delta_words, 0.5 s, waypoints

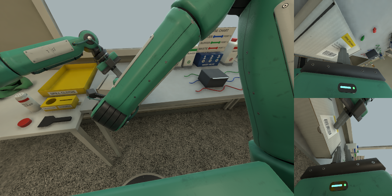R -75 254 356, 8 23 97, 3 -97 23, 12. L -133 293 459, 57 82 -5, 64 -41 65, 0. Base. Head -8 44. Camera 392, 0 70 72, 100 0 0

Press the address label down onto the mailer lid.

R right 0 L left 2 up 4 near 24 tipaway 0 B500500500
